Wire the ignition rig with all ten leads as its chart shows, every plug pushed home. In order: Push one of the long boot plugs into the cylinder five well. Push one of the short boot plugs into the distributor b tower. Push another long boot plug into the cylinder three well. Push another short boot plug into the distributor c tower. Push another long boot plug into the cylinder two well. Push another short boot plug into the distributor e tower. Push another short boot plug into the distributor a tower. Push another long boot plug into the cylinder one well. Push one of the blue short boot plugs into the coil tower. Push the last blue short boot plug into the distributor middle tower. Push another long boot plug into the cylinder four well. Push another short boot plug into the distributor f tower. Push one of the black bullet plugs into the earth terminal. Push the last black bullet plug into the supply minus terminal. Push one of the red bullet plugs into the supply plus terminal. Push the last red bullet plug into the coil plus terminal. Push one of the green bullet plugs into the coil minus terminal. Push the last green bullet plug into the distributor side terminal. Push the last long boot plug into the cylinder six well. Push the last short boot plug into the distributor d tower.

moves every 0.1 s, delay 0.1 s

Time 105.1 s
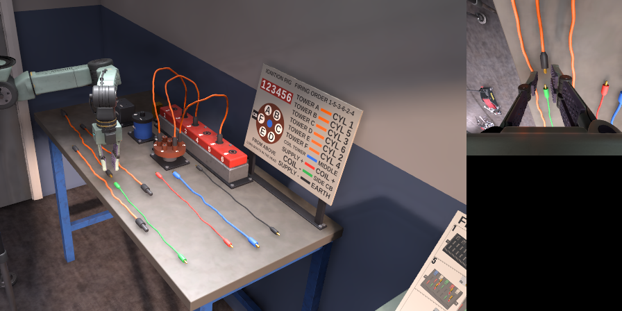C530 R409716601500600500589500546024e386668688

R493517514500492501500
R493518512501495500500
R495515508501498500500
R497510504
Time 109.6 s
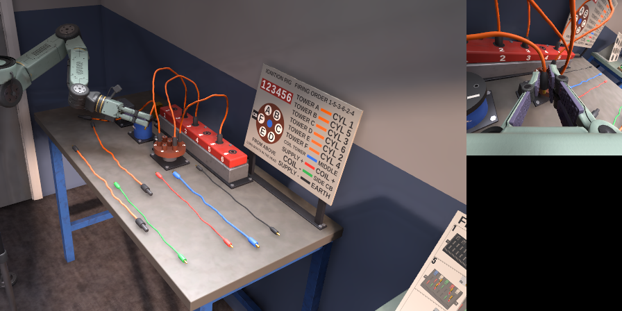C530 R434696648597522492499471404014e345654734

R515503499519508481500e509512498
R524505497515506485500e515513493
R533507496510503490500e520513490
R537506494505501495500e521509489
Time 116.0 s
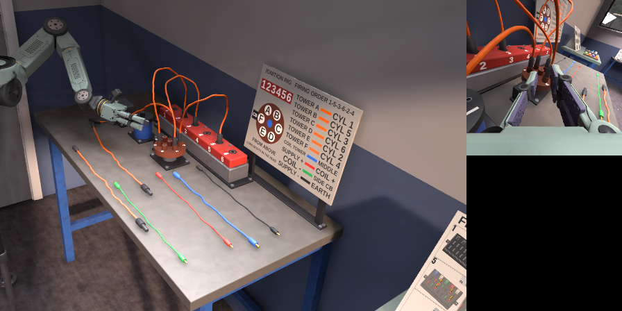C530 R427699648588515454462465415024e321649742

R478495505488514520500
R478496507490513522500
R479496508491512523500
R479496510494512524500
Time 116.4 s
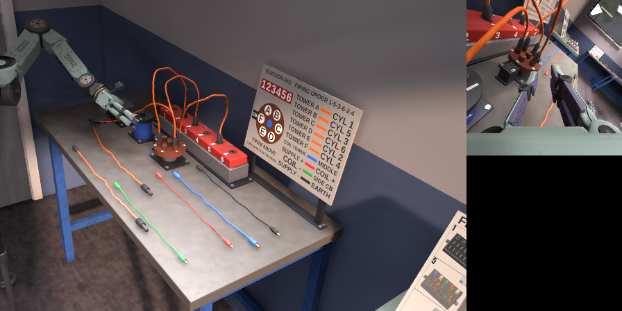C530 R417697651571530436461440430024e306651744

R479496513496511525500
R478496516500510525500e491478492
R478497519504510525500e495478491
R477498523508509524500e498479490
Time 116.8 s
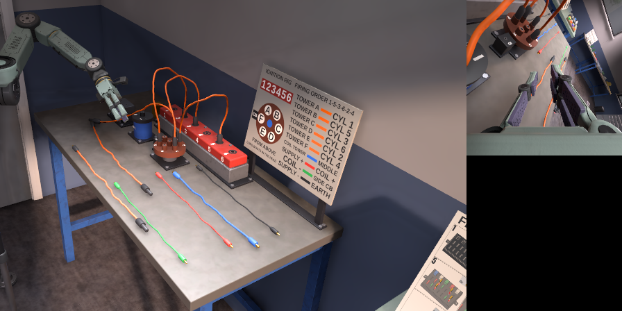C530 R408695656547548426475426437024e301642741

R476499527512508522500e500482491
R475500531516508519500e500485493
R473502535520509516500e500491495
R471504539523510512500e496499499
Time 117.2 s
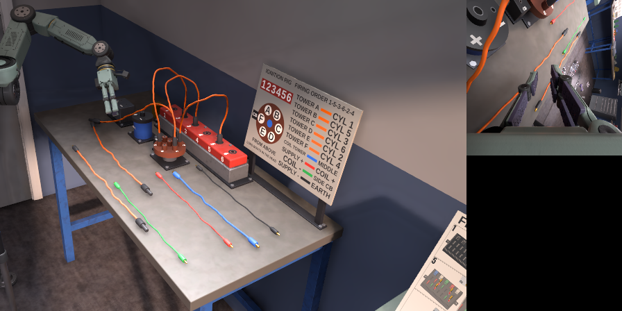C530 R397695667521571432489433427024e300637738

R468505543525511507500e491506503
R468507543525512502500e486513507
R468510542526514499500e484520509
R468513540526515498500e485526510
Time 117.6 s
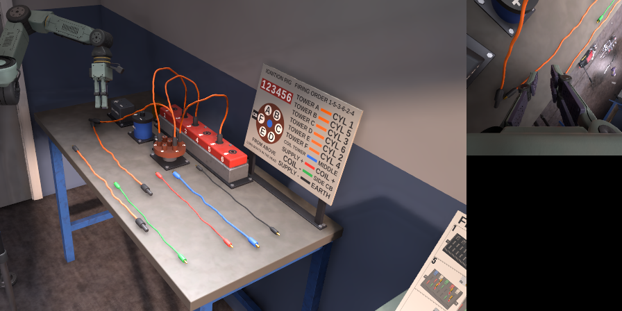C530 R384698684506591459480461410024e294642740

R470516538526515498500e484522508
R472521535524514499500e482510502
R474528531520513501500
R480529524513509502500
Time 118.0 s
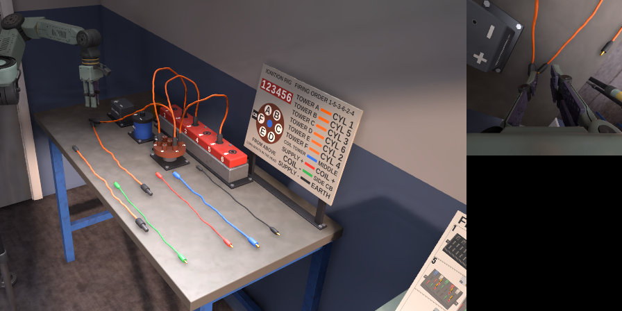C530 R371705699503600491461493408024e286648742

R488526515507505501500
R495519506
R498511502
R500506501
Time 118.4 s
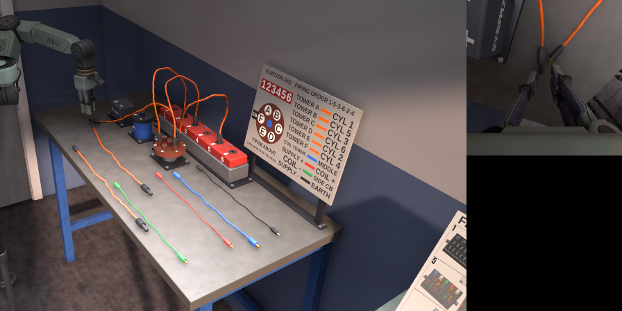C530 R366715704501600499455500411024e283650742

R500502500
hold
hold
R500500500
hold
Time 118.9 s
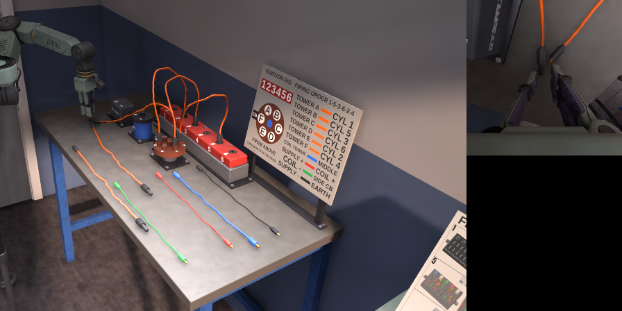C530 R366716704501600500455500411024e283651742

hold
R505500498499501499506
R511501496498503498500
R518503493498504497500
R524505490498504497500
R525509488
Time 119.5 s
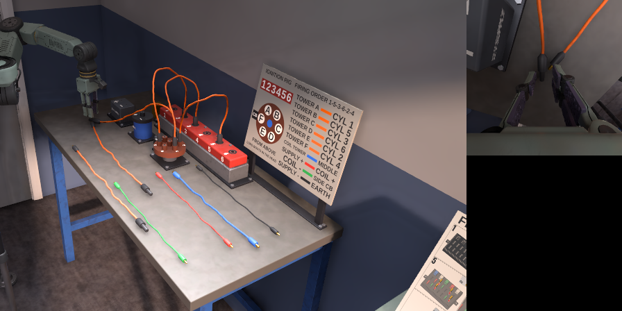C530 R372717702504600497451500413030e289652744

R523512487499501499500
R518513489500501499500
R514513491
R509511495500500499500
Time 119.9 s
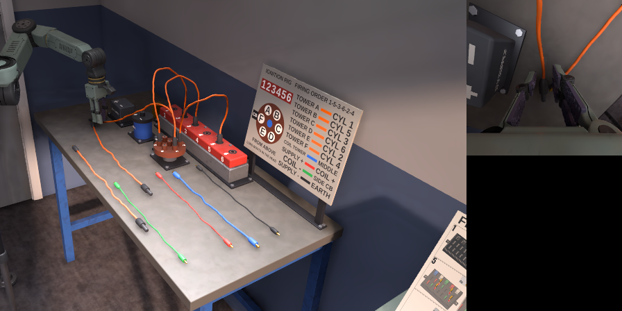C530 R381722697505600496449499414030e300654745

R504507498
R499503501
R494501503
R492500505
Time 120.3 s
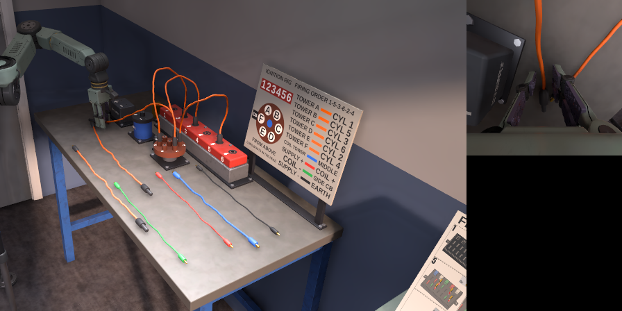C530 R382724697506600496450500414030e300655745

R491500506
R490500506
R490501506
R491500505
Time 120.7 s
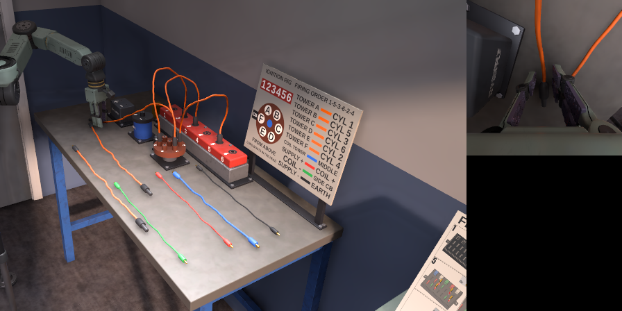C530 R378724699506600496450500414030e295655745

R493500504
R496500503
hold
hold
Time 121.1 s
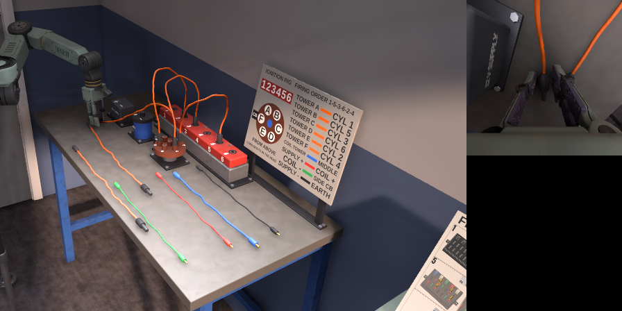C530 R376724701506600496450500414030e292655745

hold
R500500500500500500470
hold
hold
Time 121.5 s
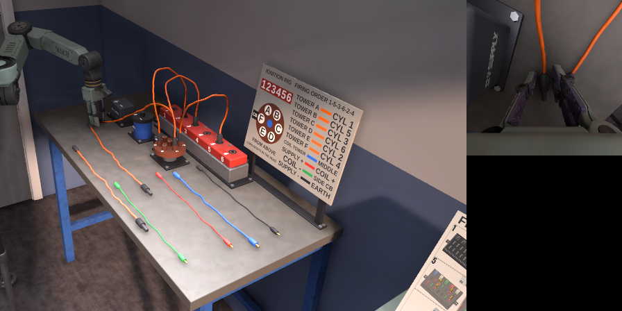C530 R376725701506600496450500414028e292655745

hold
hold
hold
hold
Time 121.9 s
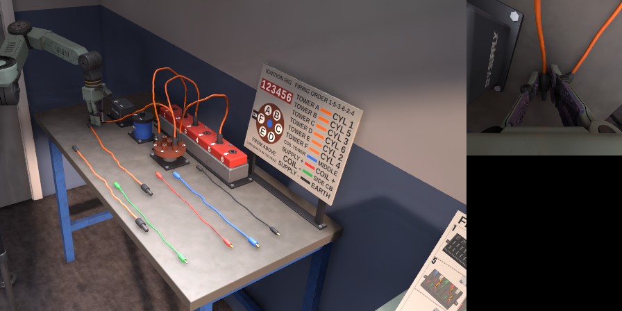C530 R376725701506600496450500414018e292655745

hold
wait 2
R500497500
R500492500
R501481501500499501500
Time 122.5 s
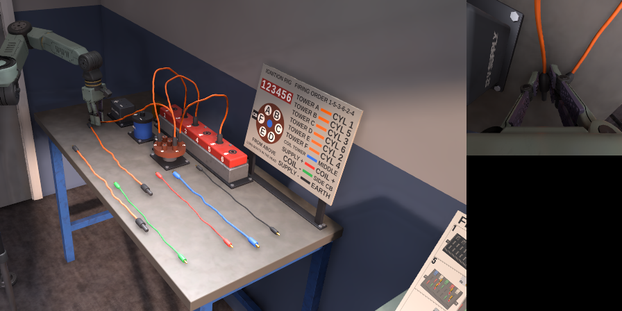C530 R376724701506600496450500414018e292655745

R502471504498498502500
R506468508491493508500
R511469512483488514500
R515472514478487517500
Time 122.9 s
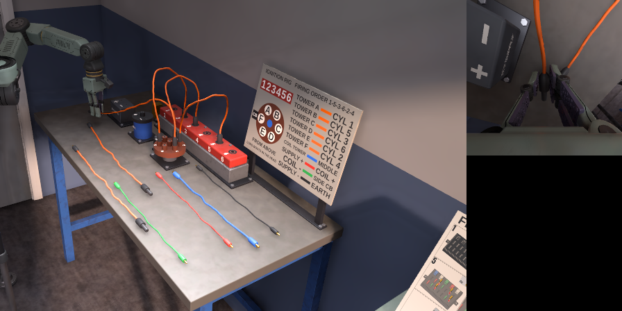C530 R377712703500599488456489411018e295652744

R516476514477489518500
R517480514476491518500
R518482513474494517500
R520484513473496516500
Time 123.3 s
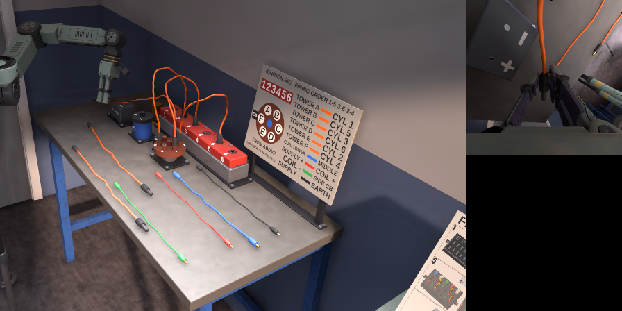C530 R384702709481586453477450417018e308658746

R521485512473499514500e540520498
R523485510473501510500e541516495
R525485507473501506500e540512493
R527486503475500501500e534505491
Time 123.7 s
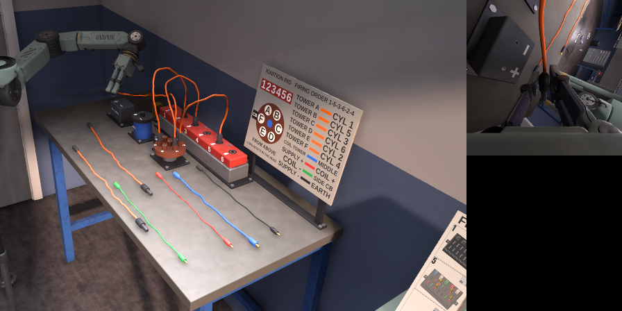C530 R393695714469558424489419443018e324665745

R529486500478498494500e527494490
R530487495485493485500e508492496
R529487492493487478500e485494504
R523489491500484475500e467493509
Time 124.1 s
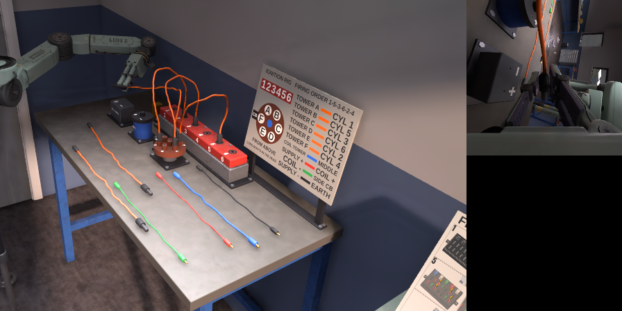C530 R405689714480539410479409465018e329663743

R517492491504483474500
R512494492505482474500
R509496493503482473500
R506497493502483473500
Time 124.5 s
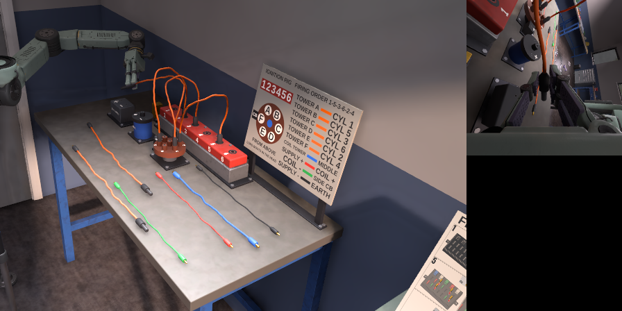C530 R412686710517544412458423453018e310662747

R504498493502483474500
R503498493504482475500e446515501
R503498493505482477500e451514498
R503499493507481478500e454514496
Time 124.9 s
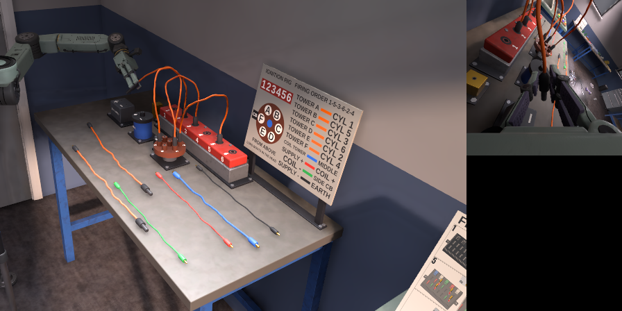C530 R414685707552536423447443437018e289669747

R503499493507481479500
R502499493508481481500
R502500492509480483500
R503500492509481485500
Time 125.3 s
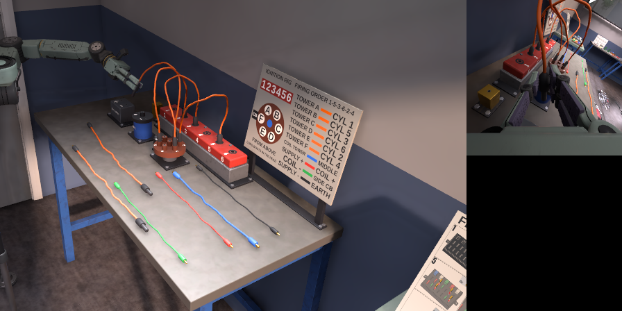C530 R415684704579525445454466418018e275671745

R504500492509482486500
R505501493509483489500
R505502493510483491500
R506502493510484492500e523444489
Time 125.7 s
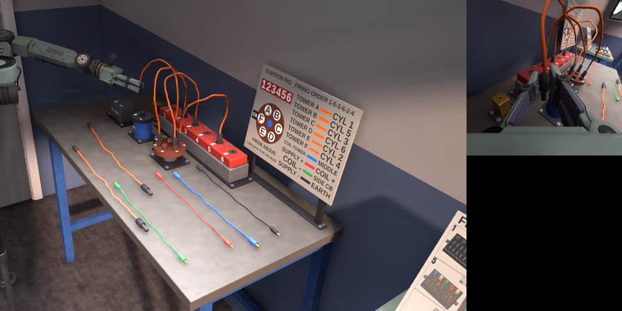C530 R417685702594515470472485405018e274656741

R510503494509484493500e532460494
R523507495507487495500e545485504
R537511494505491497500e555509512
R550511494e561515511
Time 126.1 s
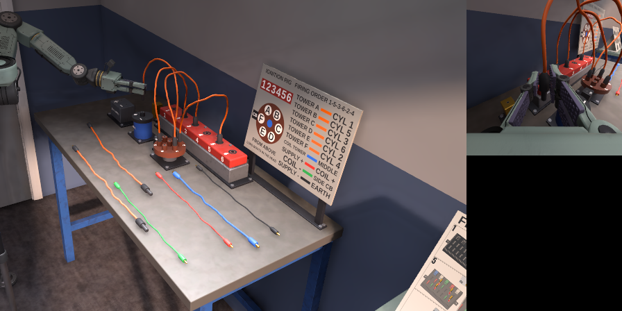C530 R424687699599509491491498400018e291648743

R555509494e562511504
R547505495e550506499
R536503496
R523502498
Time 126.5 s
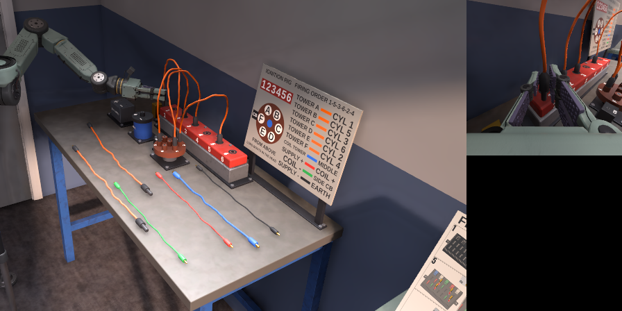C530 R445690697599509493493500400018e312652744

R515502499500500500500
R509501499
R507500499
hold
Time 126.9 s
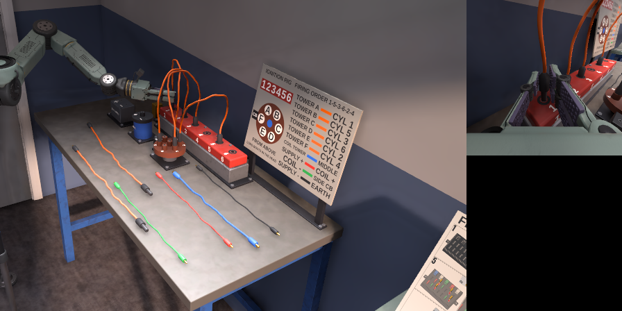C530 R451691697599509494494500400018e317653744

hold
R500500500
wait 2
R500501501
R500503501
R500505501
